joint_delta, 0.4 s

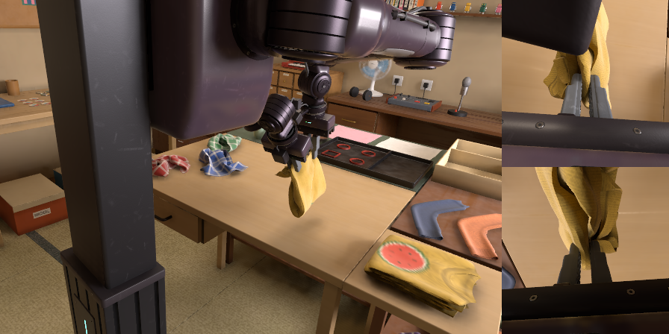R joints 85 11 -99 86 -75 -14 154, 498 14 972, 19 3 -98, -18 98 0, 11. L joints 37 23 -86 119 1 -103 93, 385 -13 973, 61 12 -78, 18 -98 -1, 8. Torso joints 832. Base. Camera -335 -515 1332, 68 62 -39, 69 -72 6

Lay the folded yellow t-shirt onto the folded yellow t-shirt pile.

R500499500499499499501496 L500501500501500500500496 B501486495
